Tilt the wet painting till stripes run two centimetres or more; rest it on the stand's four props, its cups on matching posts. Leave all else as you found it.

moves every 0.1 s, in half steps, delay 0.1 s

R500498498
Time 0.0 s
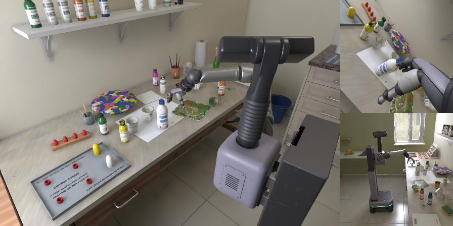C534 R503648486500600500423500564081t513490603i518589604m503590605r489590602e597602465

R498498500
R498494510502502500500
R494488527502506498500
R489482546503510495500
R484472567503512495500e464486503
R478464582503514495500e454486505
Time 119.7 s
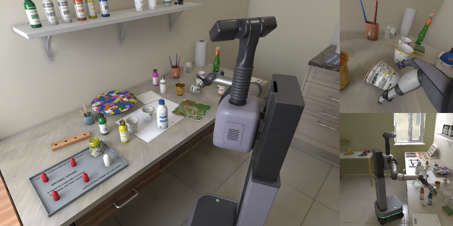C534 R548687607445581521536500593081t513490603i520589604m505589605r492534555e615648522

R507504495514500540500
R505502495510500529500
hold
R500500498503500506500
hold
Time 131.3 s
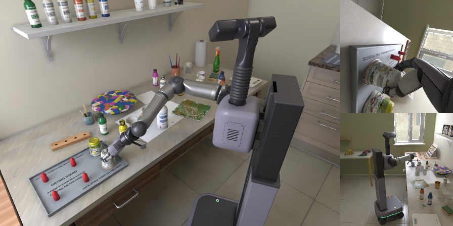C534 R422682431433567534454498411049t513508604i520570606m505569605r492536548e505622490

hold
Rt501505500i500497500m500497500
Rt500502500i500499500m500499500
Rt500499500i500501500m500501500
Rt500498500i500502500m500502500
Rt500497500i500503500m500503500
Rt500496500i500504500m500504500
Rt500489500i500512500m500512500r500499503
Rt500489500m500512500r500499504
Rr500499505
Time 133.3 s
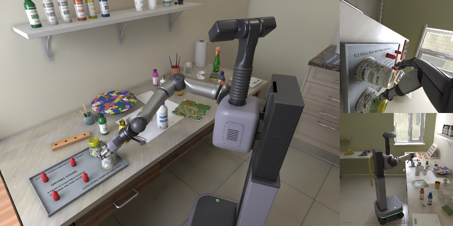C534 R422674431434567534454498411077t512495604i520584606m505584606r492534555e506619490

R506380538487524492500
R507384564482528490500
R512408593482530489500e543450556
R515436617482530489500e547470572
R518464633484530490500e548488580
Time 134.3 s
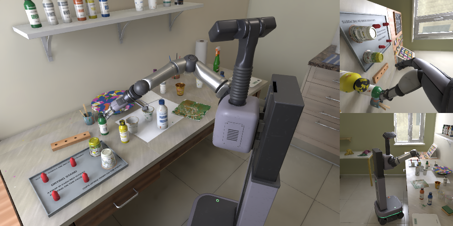C534 R427650472456582538424489436077t512495604i520584606m505584606r492534555e523603511

R546498633484526490500
R556498629486526490500
R567496623486528490500e582514561
R577498620486528490500
R584496613484528490500
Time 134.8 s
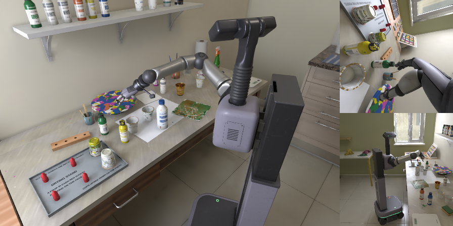C534 R438650499469588536413489453077t512495604i520584606m505584606r492534555e537605525

R591498608484526490500
R596498601486526490500
R601498596486526490500
R607496591486526490500e606540531
R612498586487526492500e605550525
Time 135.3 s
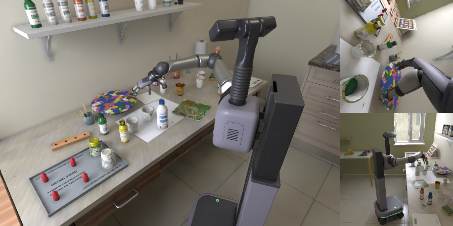C534 R458650522482593531405491471077t512495604i520584606m505584606r492534555e558609535

R615498582485526492500e606558519
R617498580486526490500
R619498577486526490500
R620498575486526490500
R620498575486526490500
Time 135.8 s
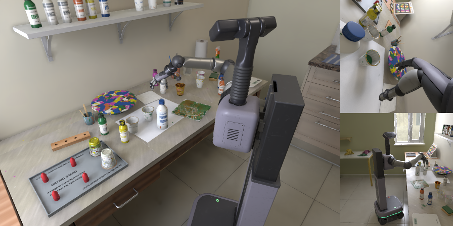C534 R483650539492597523401495491077t512495604i520584606m505584606r492534555e580621539

R620500575486524490500
R620504575486526490500
R618514573484528490500
R610538571484530488500
R598564562482532489500
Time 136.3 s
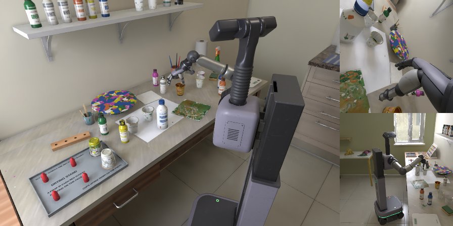C534 R508651555502599513400501510077t512495604i520584606m505584606r492534555e596636535

R574594550482532487500
R551616533482530489500
R527632518484528488500
R511632508486526490500
R503596504
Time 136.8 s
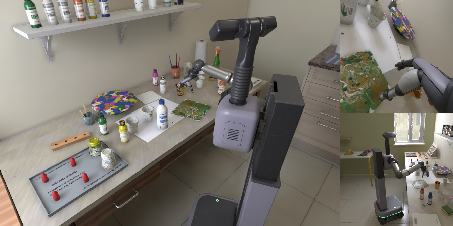C534 R521673563511599498405511530077t512495604i520584606m505584606r492534555e604645530

R500552500
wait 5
R498498498
hold
hold
R498498498t504502501i500502499
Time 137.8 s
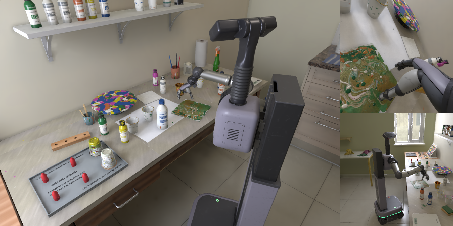C534 R522682563513599495407514535077t512495604i520584606m505584606r492534555e605646529

Rt526516501i500512495m500508499r500499506
Rt546541491i501522489m499519498r499507528
Rt544563474i502528483m499533489r496541544
Rt516571461i502524481m498530485r494579526
Rt489557466m499519488r495577500
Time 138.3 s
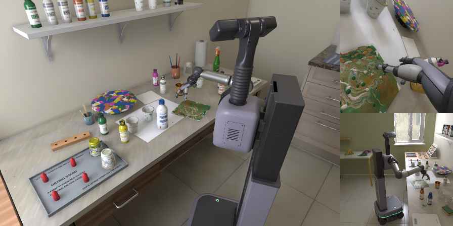C534 R521682563513599495407514535056t564543590i522610592m505611600r490554596e605646529

Rt485531480m499509493
Rt490511494i500501499m500502498
Rt497496506i501494507m500480512r500496503
Rt493491512i502487512m500433510r503455515
Rt485486514i502478516m501414477r505420494
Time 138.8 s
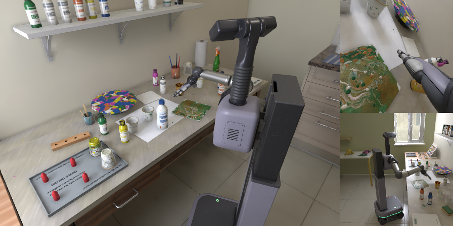C534 R521682563513599495407514535019t550582567i523616586m504611599r486613590e605646529

Rt480486509m501436454r505427459
Ri500489506m501475458r502460452
Rt491495501i500493503
Rt497498500m500500494r501500491
Rt499498500m500500495r500501495
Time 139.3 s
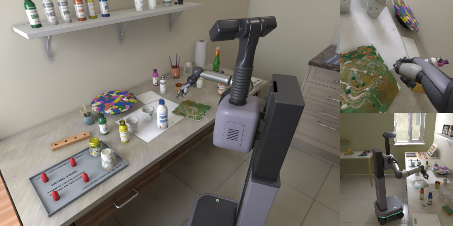C534 R521682563513599495407514535000t528567579i524594601m505533558r492530554e605646529

R496506499r500501496
R492520501
R488536502
R486544504
R488544504
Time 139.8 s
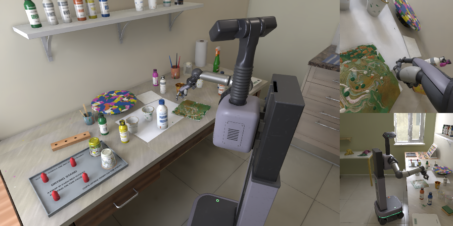C534 R520686563513599495407514535000t528566579i525593601m505533554r492532549e605645530

R490538501
R494534499
R496528499
R498522498
hold
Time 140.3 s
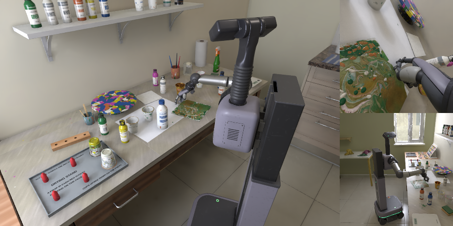C534 R519694564513599495407514535000t528566579i525593601m505533554r492532549e604644531

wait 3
R500500500
R500504500
R500508500i499499501
R500510498
R500498500
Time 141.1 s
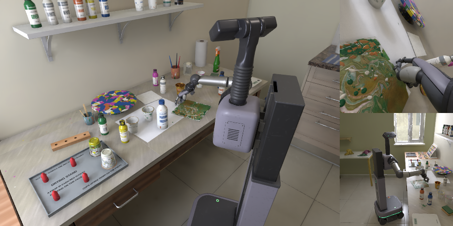C534 R519695564513599495407513535000t528566579i525592602m505533554r492532549e603644531

hold
Ri499500500
hold
R500500498
hold
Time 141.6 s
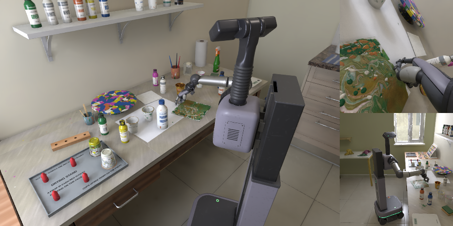C534 R519695564513599495407514535000t528566579i524592602m505533554r492532549e604644531

R502500498
R505498495
R515496492
R532496483
R547496479i500499500
R559498473i501500500
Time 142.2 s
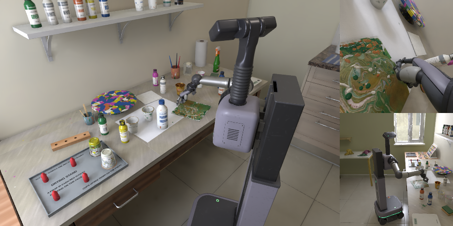C534 R522695563513599495407514535000t528566579i523593602m505533554r492532549e606646529

R563498472500498498500
R565498472499496496500
R565498472i500499500
R564498470497494496500e541524451
R562498471497494496500e539522452
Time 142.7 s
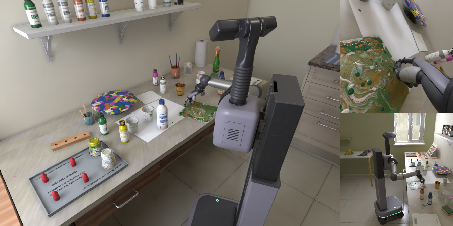C534 R535694557514599495407515533000t528566579i524593602m505533554r492532549e616651520

R560496471497492494500i500499501e537520452
R556496471499492494500e532510457
R549496475499492494500i500498501
R538498480i500499500
R523500489
